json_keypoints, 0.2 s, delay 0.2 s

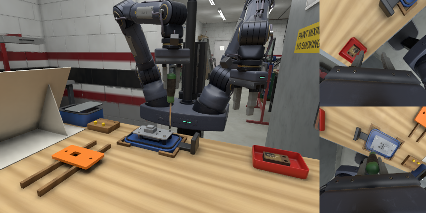R 401 57 1096, -1 -1 -100, 49 -87 0, 29. L 367 291 1033, 0 0 -100, -77 -64 0, 52. Base. Camera 982 274 1198, -88 -39 -28, -41 91 1
{"right": {"points": [402.9, 57.9, 1215.7, 389.1, 78.1, 1095.8, 413.1, 35.7, 1095.8]}, "left": {"points": [366.2, 291.6, 1152.6, 339.1, 268.2, 1032.5, 394.3, 314.4, 1032.6]}, "base": [0.0, 0.0, 0.000]}

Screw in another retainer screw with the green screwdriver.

{"right": {"points": [402.1, 59.7, 1214.5, 391.7, 58.7, 1094.6, 411.6, 56.2, 1094.5]}, "left": {"points": [366.3, 291.3, 1152.5, 339.2, 268.0, 1032.4, 394.3, 314.2, 1032.5]}, "base": [-0.1, 0.0, 0.000]}
